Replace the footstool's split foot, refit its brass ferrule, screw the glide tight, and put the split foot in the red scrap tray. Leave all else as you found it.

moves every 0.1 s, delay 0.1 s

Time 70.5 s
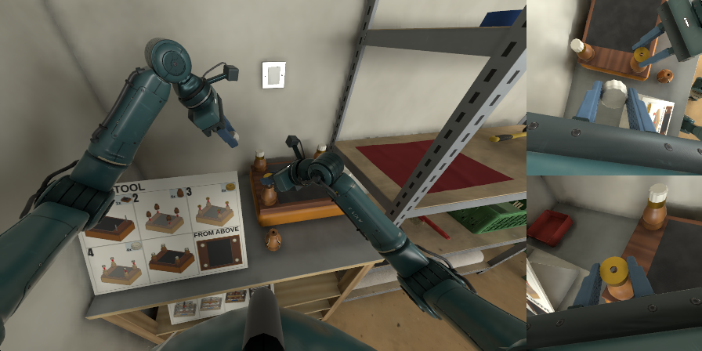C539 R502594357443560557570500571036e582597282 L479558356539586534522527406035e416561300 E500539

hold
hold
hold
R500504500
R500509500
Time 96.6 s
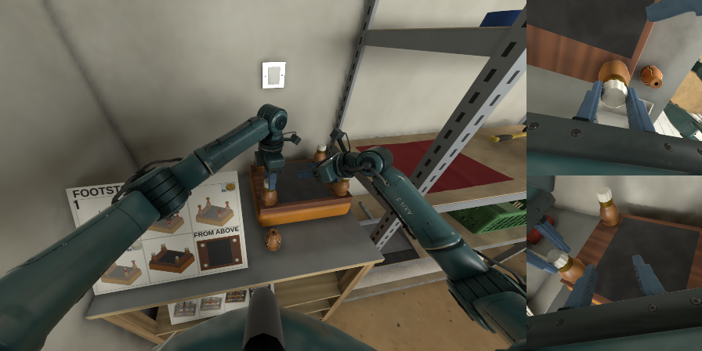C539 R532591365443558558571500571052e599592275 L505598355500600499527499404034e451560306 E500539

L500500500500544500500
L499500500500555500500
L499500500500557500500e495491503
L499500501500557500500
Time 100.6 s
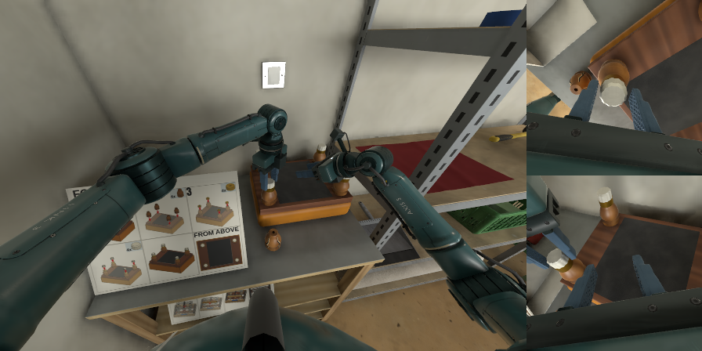C539 R532591365443558558571500571052e599592275 L505598355500600500552500585045e447550307 E500539

L500500500500443500500e501502500
L500500500501443500500
L500500500501443501500
L500500500500443500500
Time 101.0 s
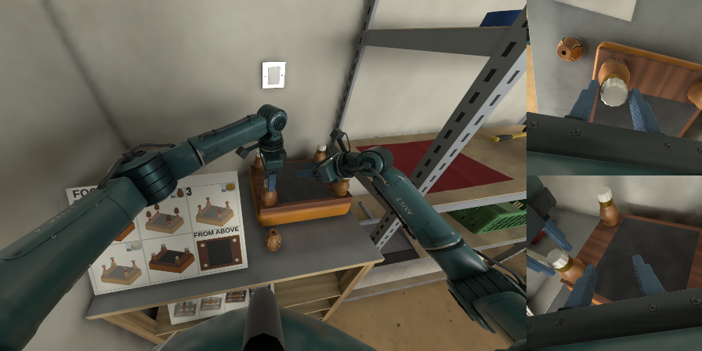C539 R532591365443558558571500571052e599592275 L504598355500600500471500596045e447552307 E500539

L500500500500443500500e501503499
L500500500500443500500
L500499500500443500500
L500500500500443500500e501504499
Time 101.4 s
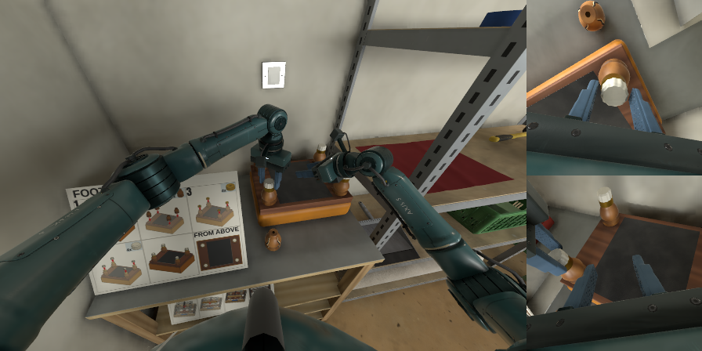C539 R532591365443558558571500571052e599592275 L505598355500600500410500543045e448554307 E500539

L500500500501443500500
L500500500501443500500
L500500500500443500500e501503499
L500500500500443500500
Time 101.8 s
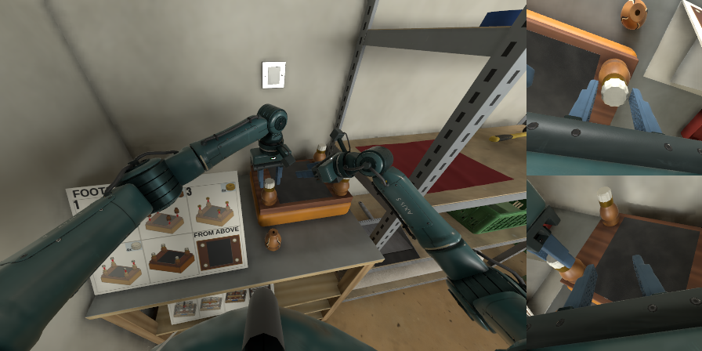C539 R532591365443558558571500571052e599592275 L505598355500600500408500461045e448556307 E500539

L500500500501443500500
L501500500501444500500
L500500500500444500500
L500500500500443500500e502503499
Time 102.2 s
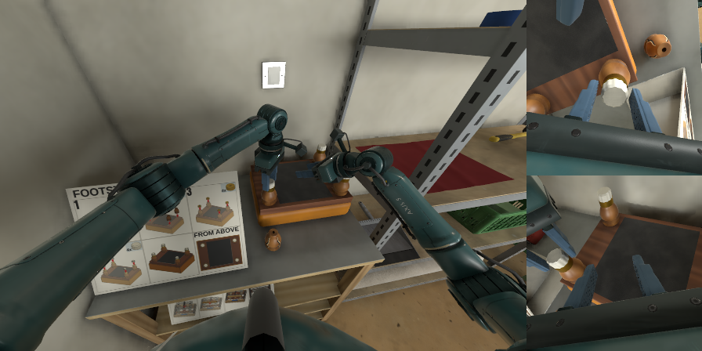C539 R532591365443558558571500571052e599592275 L505598355500600500466500406045e449558306 E500539

L500500500500447500500
L500500500501466500500
L500500500500487500500
hold
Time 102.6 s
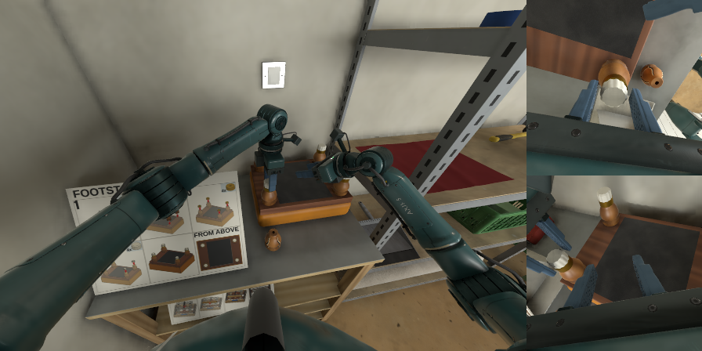C539 R532592365443558558571500571052e599592275 L505598355500600500527500404045e450560306 E500539

L500500500500500500477
hold
L500500500
hold
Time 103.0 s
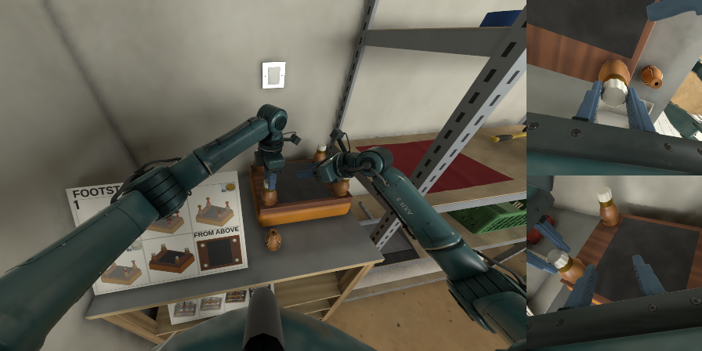C539 R532592365443558558571500571052e599592275 L505598355500600500528500404035e450560306 E500539

hold
hold
L500500500500524500500
L500500500500547500500
L500500500500556500500
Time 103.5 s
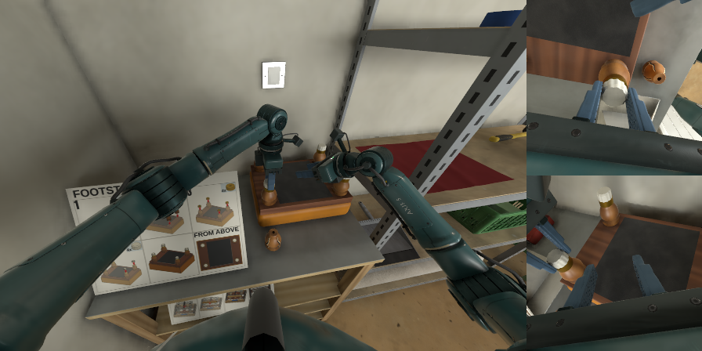C539 R532592365443558558571500571052e599592275 L505598355500600500505500400034e450559306 E500539

L500500500499556500500
L500500500499557500500e497491502
L500500501499557500500
L500500501499557500500
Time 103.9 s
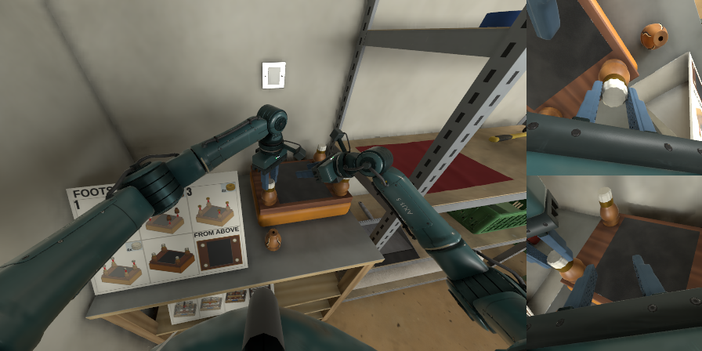C539 R532592365443558558571500571052e599592276 L505598355500600500430500429034e449557306 E500539

L500500501499557501500
L500500501499557501500
L500500501499557501500
L501500501499557501500e501492501
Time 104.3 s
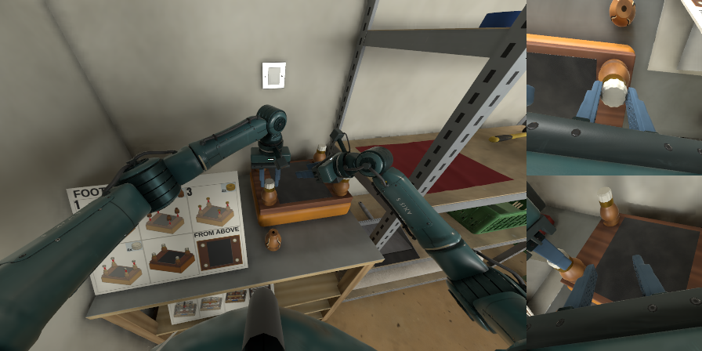C539 R532592365443558558571500571052e599592276 L504598355501600500400501504034e448556307 E500539

L501500501500557501500
L501500501500557501500
L501500501500557501500
L501500501500557500500
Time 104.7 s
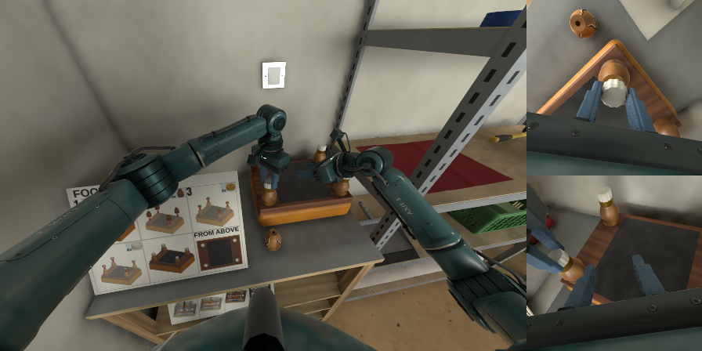C539 R532591365443558558571500571052e599592276 L504598355501600500436501577034e447553307 E500539

L502500501500555500500
L502500501500547500500e501494501
L502500500500538500500
L502500500500533500500
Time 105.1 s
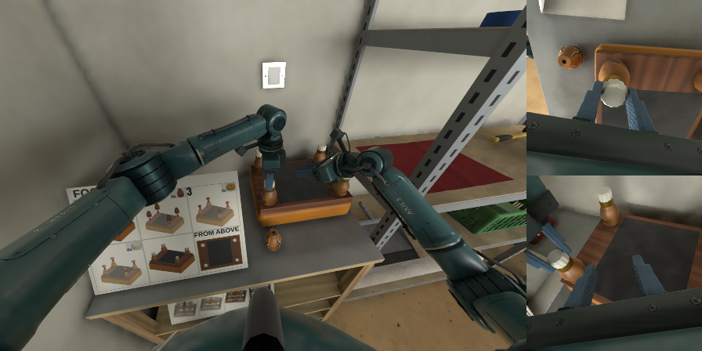C539 R532591365443558558571500571052e599592276 L504598355500600500504500600034e447552307 E500539

L502500500500532500500
L502500500500532500500
L502500500500532500500
L502500500500532500500
